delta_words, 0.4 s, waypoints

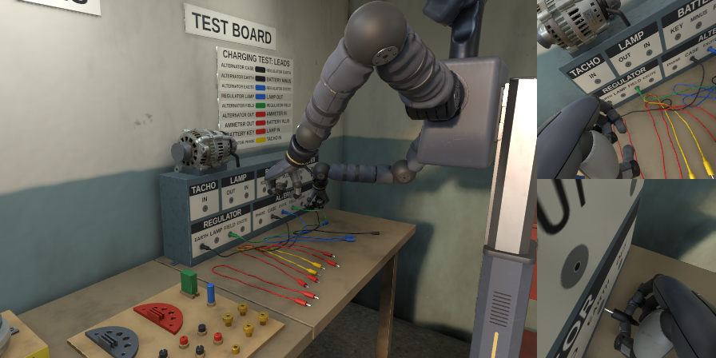R 177 460 1498, -46 89 6, 59 26 76, 1, tips 19 35 105, 19 56 107, 7 46 62, -11 43 55, -23 42 50. L 49 259 942, 12 98 17, 80 0 -59, 8, tips 17 -30 106, 18 -64 107, 6 -43 74, -10 -41 66, -22 -40 59. Base. Camera 496, 0 21 98, 100 0 0

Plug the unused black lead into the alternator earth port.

R left 5 up 3 away 5 tipaway 1 tipleft 1 close 1t501511495i502489494m500500500r501500499l501501499 L right 0 ccw 1 open 1t499500500i500501501m500500500r500501499l500500500 B500500500
